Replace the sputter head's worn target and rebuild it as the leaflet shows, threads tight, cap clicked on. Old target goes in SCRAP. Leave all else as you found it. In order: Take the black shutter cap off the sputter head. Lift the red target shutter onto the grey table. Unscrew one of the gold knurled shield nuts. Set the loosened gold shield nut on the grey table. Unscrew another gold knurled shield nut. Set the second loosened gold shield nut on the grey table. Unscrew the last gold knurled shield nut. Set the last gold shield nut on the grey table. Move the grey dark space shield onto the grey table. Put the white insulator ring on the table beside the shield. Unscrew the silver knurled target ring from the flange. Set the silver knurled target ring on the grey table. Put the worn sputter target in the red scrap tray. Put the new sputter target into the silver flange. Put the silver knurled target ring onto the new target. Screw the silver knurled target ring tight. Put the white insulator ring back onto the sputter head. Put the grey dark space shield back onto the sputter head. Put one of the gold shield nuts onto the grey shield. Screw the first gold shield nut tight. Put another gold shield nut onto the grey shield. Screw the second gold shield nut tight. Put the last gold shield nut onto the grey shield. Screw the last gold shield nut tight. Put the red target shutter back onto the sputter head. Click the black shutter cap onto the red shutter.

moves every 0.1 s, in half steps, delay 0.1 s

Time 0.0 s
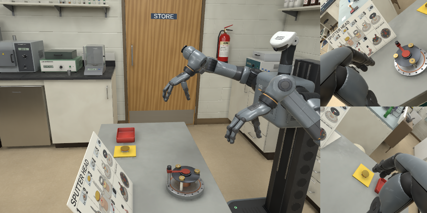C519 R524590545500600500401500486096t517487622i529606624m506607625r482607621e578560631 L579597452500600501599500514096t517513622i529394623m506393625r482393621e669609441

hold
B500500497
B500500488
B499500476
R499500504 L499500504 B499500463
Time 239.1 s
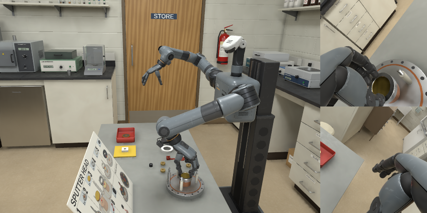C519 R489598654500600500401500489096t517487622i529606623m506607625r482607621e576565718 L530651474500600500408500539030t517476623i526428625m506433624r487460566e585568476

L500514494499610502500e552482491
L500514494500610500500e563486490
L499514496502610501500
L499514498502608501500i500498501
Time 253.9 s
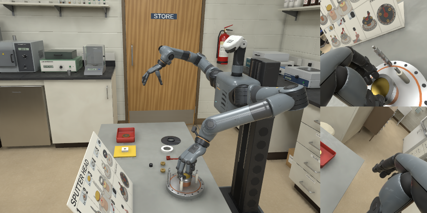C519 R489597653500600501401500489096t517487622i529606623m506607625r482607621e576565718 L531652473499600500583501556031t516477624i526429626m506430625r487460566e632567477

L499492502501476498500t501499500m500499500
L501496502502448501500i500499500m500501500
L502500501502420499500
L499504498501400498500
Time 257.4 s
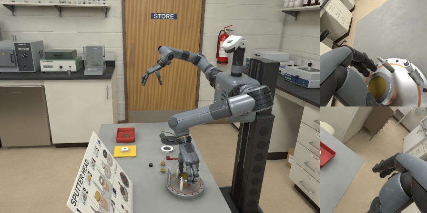C519 R489598653500600501401500489096t517487622i529606623m506607625r482607621e576565718 L531655473501600499462501593071t516497624i528410625m506410625r487460566e597567473

Lt500495500i500504500
Lt500495500i500504500m500505500
Lt500496500i500504500m500505500
Lt500496500i500504500m500505500
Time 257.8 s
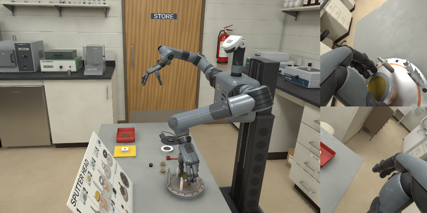C519 R489598653500600501401500489096t517487622i529606623m506607625r482607621e576565718 L531655473501600499462501593059t516491624i527415625m506416625r487460566e597567473

Lt500501500i500505500m500506500
Lm500506500
Lt501500500i500500499m500501499
Lt501491500i500502500m500502499
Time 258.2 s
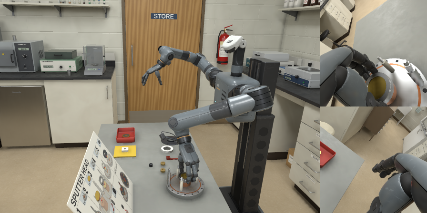C519 R489598653500600501401500489096t517487622i529606623m506607625r482607621e576565718 L531655473501600499462501593055t516491624i527419625m506421625r487460566e597567473

Lt501482498i500505499m500505498r500500497
Lt501478497i499509499m500509498
Lr500500497
Lt502479497i499512499m500512497r500500497
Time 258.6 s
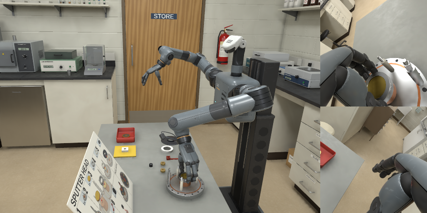C519 R489598653500600501401500489096t517487622i529606623m506607625r482607621e576565718 L531655473501600499462501593051t516488623i527419624m506421625r487460564e597567473

L500500500500506500500r500500497
L500500500501516502500r500500497
L498500499501524502500i499511499m500511498r500500497
L498500499501530502500
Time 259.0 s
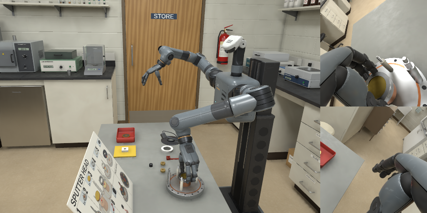C519 R489598653500600501401500489096t517487622i529606623m506607625r482607621e576565718 L531655473500600500469500595051t518488624i527419624m506422624r487460560e599567473

L498500499499534502500
L498500499499534502500t498479497m500510498r500499498
L498500499500528500500
hold
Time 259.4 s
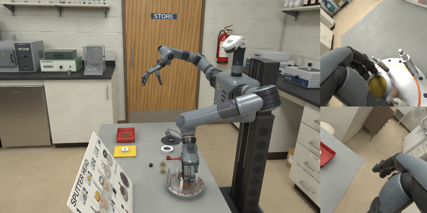C519 R489598653500600501401500489096t517487622i529606623m506607625r482607621e576565718 L531655473500600500491500600051t519488624i527419625m506423625r487459558e605566473

Lt497479497m500509498r500498499
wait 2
Lt498489499i500505500m500505499
Lt501500500i500501500m500501500r500501500
Lt500501500i500499500m500499500
Lt500502500i500498500m500499500
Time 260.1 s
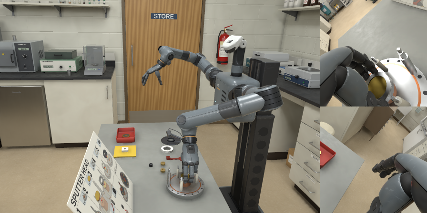C519 R489598653500600501401500489096t517487622i529606623m506607625r482607621e576565718 L531655473500600500495500600052t519489624i527419625m506422625r486457556e606566473

Lt499502500i500498500m500498500
Lt500502500i500497500m500498500
Lt499507500i501492500m500489500r500501504
Lt498506500m500487499r500502506
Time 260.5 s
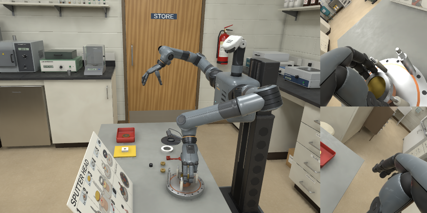C519 R489598653500600501401500489096t517487622i529606623m506607625r482607621e576565718 L531655473500600500496500600058t519492624i527416625m506418625r487458556e606566473

Li501493500m500491500r500501508
Lm500498500
Lt499500500i500497500r500500504
L500498500i500499500m500502500
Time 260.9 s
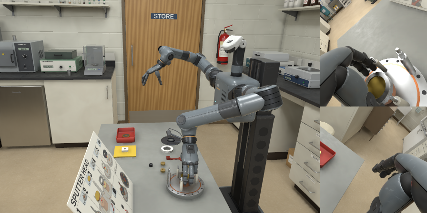C519 R489598653500600501401500489096t517487622i529606623m506607625r482607621e576565718 L531655473500600500496500600073t517497624i528408625m506408625r487460565e606566473

L500496500i500501500
L500494500i500502500r500500501
L500486500i500502500
L502472501
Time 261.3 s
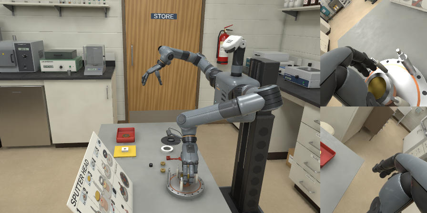C519 R489598653500600501401500489096t517487622i529606623m506607625r482607621e576565718 L531653473500600500495500600072t517497624i528409625m506410625r487460566e607566473

L501456502i500501500
L498440506500498500500
L495438528500488500500
L488446561500476500500
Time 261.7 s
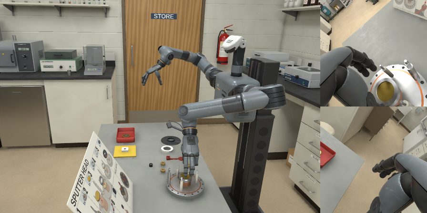C519 R489598653500600501401500489096t517487622i529606623m506607625r482607621e576565718 L531643474499600500493500600071t517497624i528409625m506410625r487460567e610565473

L482466590501468498500
L477486608503460497500e398490516
L475502616502456499500
L475508617501454498500
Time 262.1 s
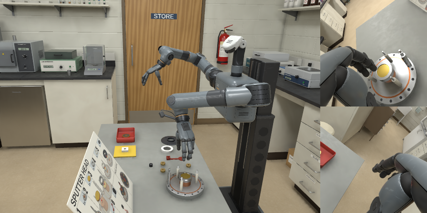C519 R489598653500600501401500489096t517487622i529606623m506607625r482607621e576565718 L527637494499600500468499595071t517497624i528410625m506410625r487460567e596563475

L477516616501452498500
L478524614501450498500
L478530614502450499500e400516558
L478534614502452499500e408512566
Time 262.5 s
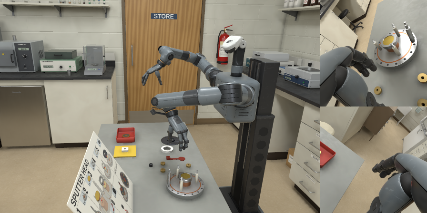C519 R489598653500600501401500489096t517487622i529606623m506607625r482607621e576565718 L522641518500600500437500577071t517497624i528410625m506410625r487460567e572566483

L476532612502454499500e421520564
L477530608502456499500
L480528596502462501500
L484526583502470501500
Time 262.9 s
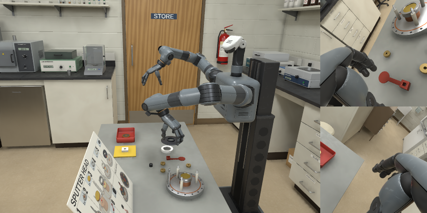C519 R489598653500600501401500489096t517487622i529606623m506607625r482607621e576565718 L517648544500600500413500550071t517497624i528410625m506410625r487460567e551572500

L488520567502478501500
L490516551500484500500
L493510533502490501500
L496504515502496501500
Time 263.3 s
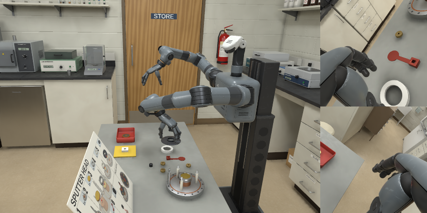C519 R489598653500600501401500489096t517487622i529606623m506607625r482607621e576565718 L515651555500600499408500539071t517497624i528410625m506410625r487460567e547575506

hold
hold
hold
L499514496t500504500i500496500m500496500
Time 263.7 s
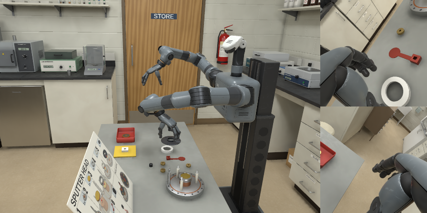C519 R489598653500600501401500489096t517487622i529606623m506607625r482607621e576565718 L515651556500600500408500538071t517497624i528410625m506410625r487460567e546576507

L498530491500498500500
L497542487
L495544486
L499542489
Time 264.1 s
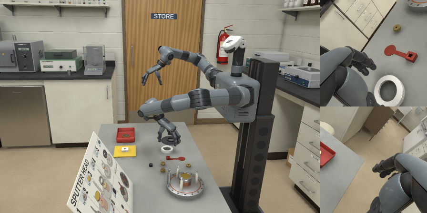C519 R489598653500600501401500489096t517487622i529606623m506607625r482607621e576565718 L514658554500600500407500537079t517501624i528406625m506406625r487460567e546579507

L500538494
L499532498
L501522498
L500512500
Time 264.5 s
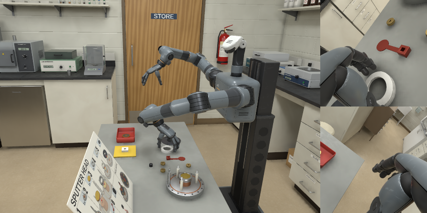C519 R489598653500600501401500489096t517487622i529606623m506607625r482607621e576565718 L514666553500600500407500538079t517501624i528406625m506406625r487460567e545583507

L500504500
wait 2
Lt500496500i500505500m500505500
hold
Lt500496500
Lt500496500i500505500m500505500
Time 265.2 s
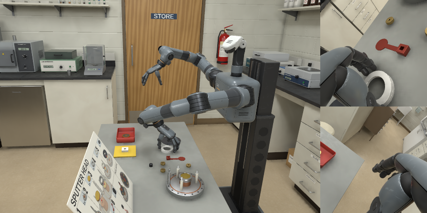C519 R489598653500600501401500489096t517487622i529606623m506607625r482607621e576565718 L514667553500600500407500538073t517498624i528409625m506408624r487460567e545584508

Lt500496500m500505500
Lt500496500i500505500m500505500
Lt500496500i500505500m500505500
Lt500496500i499505500m500505500
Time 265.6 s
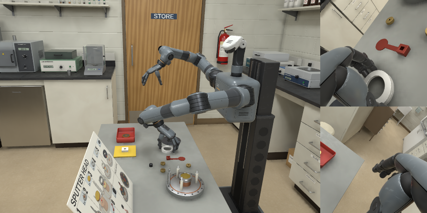C519 R489598653500600501401500489096t517487622i529606623m506607625r482607621e576565718 L514667553500600500407500538063t517493624i527413625m506414624r487460567e545584508

Lt500501500i499505500m500500501
Lt500498500i500502500m500501500
Lt500493500i500503500m500502500r500500498
Lt501488500i500504500m500504499r500500497
L500500500m500505499
L500496500t501489499i500506500m500506499r500500497
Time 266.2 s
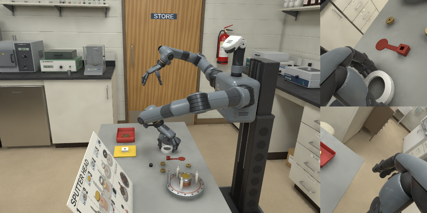C519 R489598653500600501401500489096t517487622i529606623m506607625r482607621e576565718 L514667553500600500407500538062t517493624i527415625m506415624r487460565e545584508

L500488500r500500497
L500480500
L500472500r500500497
L500468500
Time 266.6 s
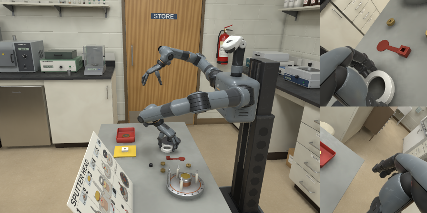C519 R489598653500600501401500489096t517487622i529606623m506607625r482607621e576565718 L514664553500600500407500538060t517491623i527415625m506416624r487460562e545583507

L502474501
L500486500r500499498
hold
L500500500
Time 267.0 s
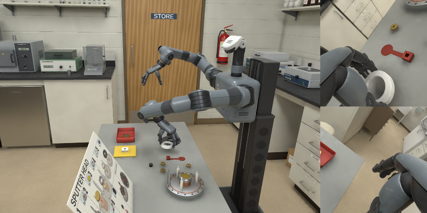C519 R489598653500600501401500489096t517487622i529606623m506607625r482607621e576565718 L514659553500600500407500537060t517491623i527415625m506416624r487460559e546580506

Lr500499498
L503496488500496500500
L507486467500490500500
L513474443500482500500e533478455
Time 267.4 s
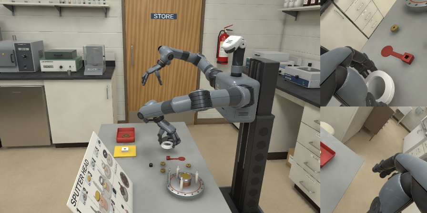C519 R489598653500600501401500489096t517487622i529606623m506607625r482607621e576565718 L514659551500600500406500535060t517491623i527415625m506416624r487458557e546580505

L518466426500474500500e547474442
L520460410500466500500e559474435
L524454397500458500500e572470432
L525450391498452499500e584470434
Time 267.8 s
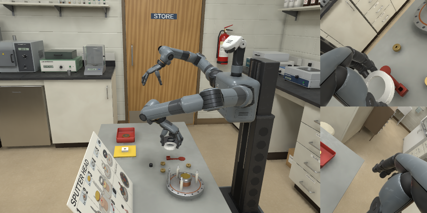C519 R489598653500600501401500489096t517487622i529606623m506607625r482607621e576565718 L518651534499600500401499514060t517491623i527415625m506416624r487458556e556575493

L526448389498448499500
L527454385500448500500
L525460383499448502500
L526470381500448500500
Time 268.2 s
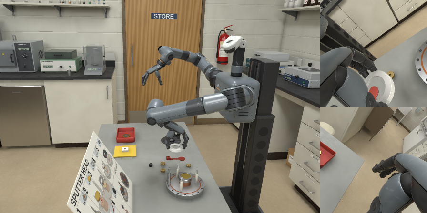C519 R489598653500600501401500489096t517487622i529606623m506607625r482607621e576565718 L523641509498600500403498475060t517491623i527415625m506416624r487458556e575570480

L526482381500450500500
L525498383500454500500
L524510386499458502500
L520528410498468501500
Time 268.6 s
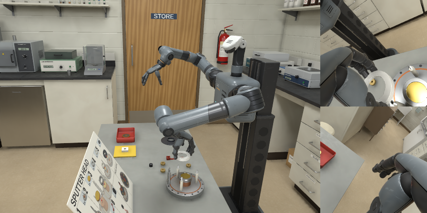C519 R489598653500600501401500489096t517487622i529606623m506607625r482607621e576565718 L529638484498600500418498442060t517491623i527415625m506416624r487458556e590569475

L513548443498480501500
L505556474500490500500
L500546492500496500500
L498528499
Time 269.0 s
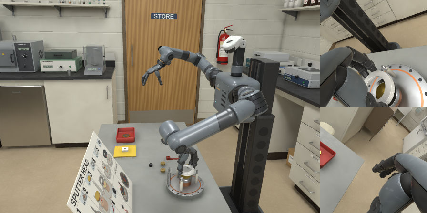C519 R489598653500600501401500489096t517487622i529606623m506607625r482607621e576565718 L531648473498600499427498431060t517491623i527415625m506416624r487458556e592572473

L499512502
hold
hold
hold
L499502502494500500500e499490502
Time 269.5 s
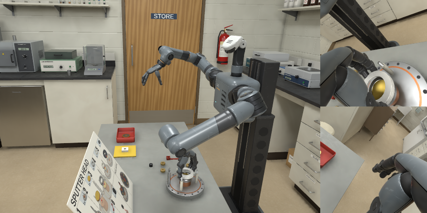C519 R489598653500600501401500489096t517487622i529606623m506607625r482607621e576565718 L531651473498600499427498431060t517491623i527415625m506416624r487458556e591573473

L501502504489500501500
L501502504491500502500
L501504502494500500500
L500504500
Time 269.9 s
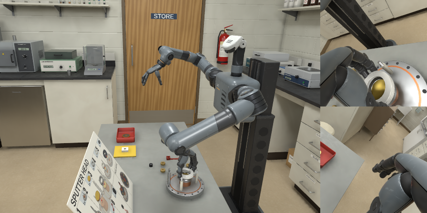C519 R489598653500600501401500489096t517487622i529606623m506607625r482607621e576565718 L531651473497600493427493432060t517491623i527415625m506416624r487458556e592572473

L499502496
L500502494502500499500
L500500494504500499500
L501502496506500500500
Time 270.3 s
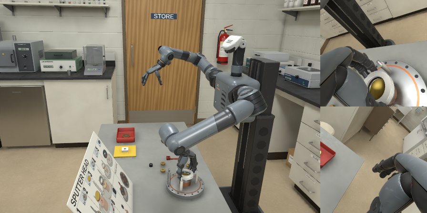C519 R489598653500600501401500489096t517487622i529606623m506607625r482607621e576565718 L531652473497600493427493432060t516491623i527415625m506416624r487458556e591572474

L501504498506500500500
L501506498504500499500
L500506500504500501500
L500506500502500501500
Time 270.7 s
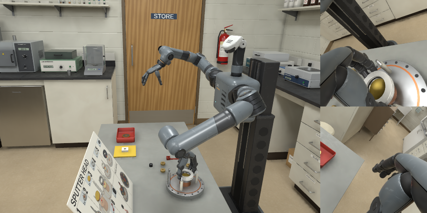C519 R489598653500600501401500489096t517487622i529606623m506607625r482607621e576565718 L531653473498600497427497432060t516491623i527415625m506416624r487458556e590573474

L500504500
hold
hold
hold
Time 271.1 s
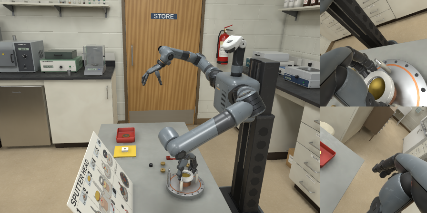C519 R489598653500600501401500489096t517487622i529606623m506607625r482607621e576565718 L531653473498600498427497432060t516491623i527415625m506416624r487458556e590573474

Lt501495500i500503500m500503500
Lt499500500i500500501m500501500
Lt500501500i500499500m500499500
Lt500501500i500498500m500498500
Lt500502500i500498500m500497500
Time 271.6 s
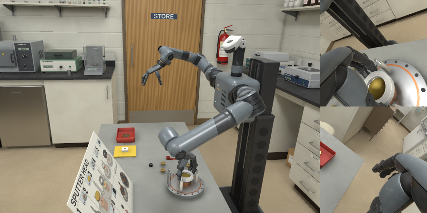C519 R489598653500600501401500489096t517487622i529606623m506607625r482607621e576565718 L531653473498600498427497432063t516493623i527413625m506414624r487458556e590573474

Lt500503500i500497500m500497500
Lt500508500i501492500m500492500r500501504
Li501494500r500502506
Lr500502506
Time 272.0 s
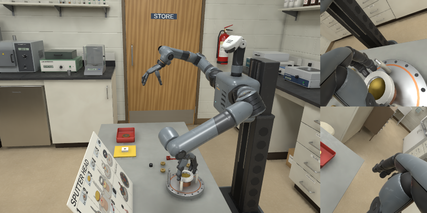C519 R489598653500600501401500489096t517487622i529606623m506607625r482607621e576565718 L531653473498600498427497432073t516498623i528408625m506409624r487459558e590573474

Lt501502500r500500506
hold
L502498501r500500503
L502496501r500500502
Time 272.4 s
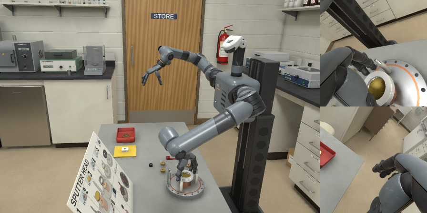C519 R489598653500600501401500489096t517487622i529606623m506607625r482607621e576565718 L531653473498600498427497432079t517501623i528406625m506406624r487460565e590573474

L500494500
L500484500
L500466500
L501454502
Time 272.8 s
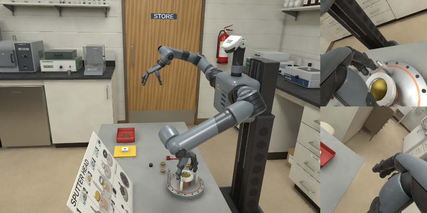C519 R489598653500600501401500489096t517487622i529606623m506607625r482607621e576565718 L531651473498600498427497432079t517501623i528406625m506406624r487460567e591573473

L501450502
L502460501
hold
hold
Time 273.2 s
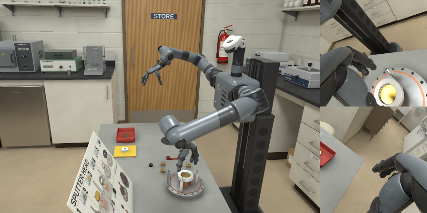C519 R489598653500600501401500489096t517487622i529606623m506607625r482607621e576565718 L531641473497600498427497432079t517501623i528406625m506406624r487460567e593570473

hold
L500500500
hold
Lt500501500i500498500m500505500
Lt500505500i501494500m500525492
Lt500509499i501491499m500545471
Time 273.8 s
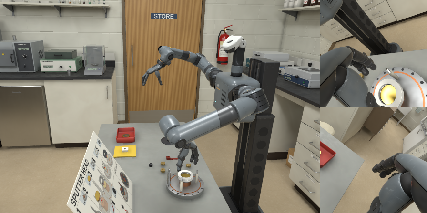C519 R489598653500600501401500489096t517487622i529606623m506607625r482607621e576565718 L531642473498600498427497432079t517501623i528406625m506407624r487460567e593570473

Lt500510499i501492499m500542456
Lm500524461
hold
Lm500501492
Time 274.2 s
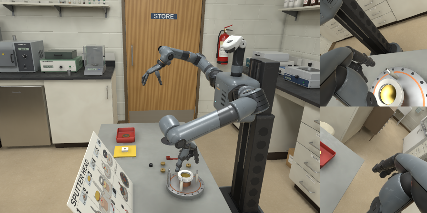C519 R489598653500600501401500489096t517487622i529606623m506607625r482607621e576565718 L531642473498600498427497432071t517512622i529395624m506455583r487460567e593570473

hold
hold
hold
L498484514t500490502i500503501
L496472532500502500500t500484501i499509501
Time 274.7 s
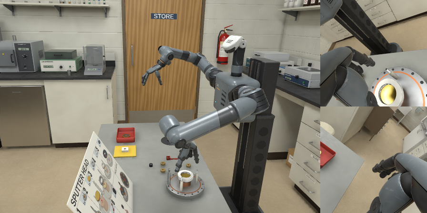C519 R489598653500600501401500489096t517487622i529606623m506607625r482607621e576565718 L531642473498600498427497432071t517513622i529395624m506456575r487460567e593570473

L491478558t500483497i499511501
L486490583502502499500t500488493i499512499
L483496603502504499500t500495495i499510494
L482500613t500497498i500507496e475494508
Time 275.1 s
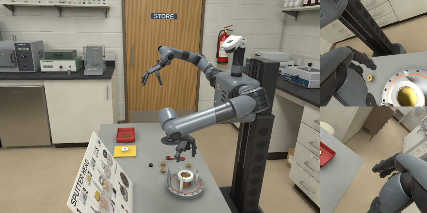C519 R489598653500600501401500489096t517487622i529606623m506607625r482607621e576565718 L529637485498600498426497432046t517494620i528407625m506456575r487460567e593569474

L481506617501504498500t500494497i500503502m500500499r500500499
L480510621502504499500t500499497i500502495m500501500r500501500
L480514621502504499500t500499501i500503499r500500499
L480516619502504499500t500498502i500505498m500500498r500500498
